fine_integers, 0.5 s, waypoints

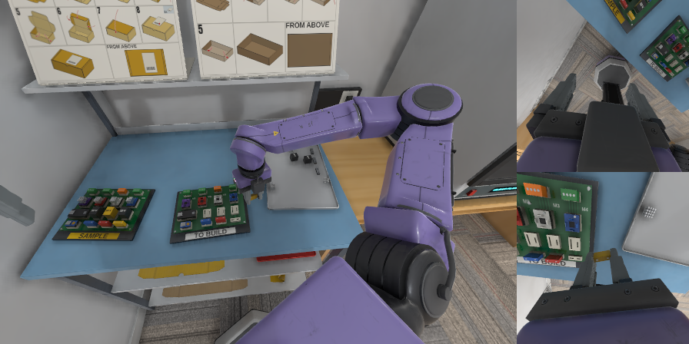R 404 -231 79, 0 -1 -100, -16 -99 1, 28. L 441 210 309, 0 0 -100, 0 -100 0, 94. Base. Head -35 48. Camera 115 -46 571, 55 -39 -74, -58 -82 0
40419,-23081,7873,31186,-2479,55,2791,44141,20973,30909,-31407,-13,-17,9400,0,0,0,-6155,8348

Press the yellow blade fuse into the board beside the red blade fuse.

39512,-15762,5238,30628,-7234,62,0,44136,20977,30910,-31419,-13,-15,9400,0,13,-1,-6153,8348
